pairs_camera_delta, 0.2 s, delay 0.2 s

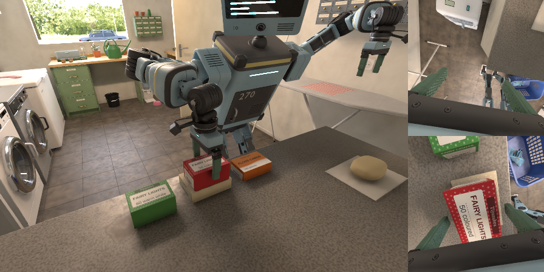R 5 86 641, 1 88 48, -47 -42 78, 110. L 708 -277 907, 2 88 48, -88 24 -40, 110. Camera 1376, -2 -88 -48

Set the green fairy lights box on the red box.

R: position x=-6 y=-9 z=-8 rotation rx=+0.0 ry=+0.2 rz=+0.1 grip=+1 | L: position x=+0 y=+0 z=+0
